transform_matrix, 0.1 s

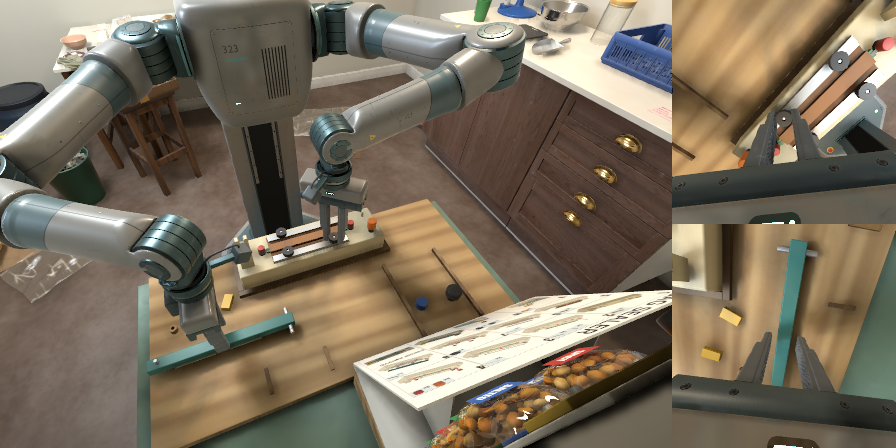R 640 -233 78, 0 0 -100, 100 0 0, 39. L 506 51 98, 0 0 -100, -64 -77 0, 24. Base. Camera 982 -131 688, -63 25 -73, 36 93 0
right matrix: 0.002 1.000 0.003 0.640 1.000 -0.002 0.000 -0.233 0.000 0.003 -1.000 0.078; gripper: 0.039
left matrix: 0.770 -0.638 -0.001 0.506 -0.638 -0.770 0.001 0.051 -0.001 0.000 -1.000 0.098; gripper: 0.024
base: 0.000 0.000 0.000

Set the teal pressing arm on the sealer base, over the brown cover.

left matrix: 0.433 -0.902 -0.002 0.506 -0.902 -0.433 0.002 0.051 -0.003 0.001 -1.000 0.099; gripper: 0.000
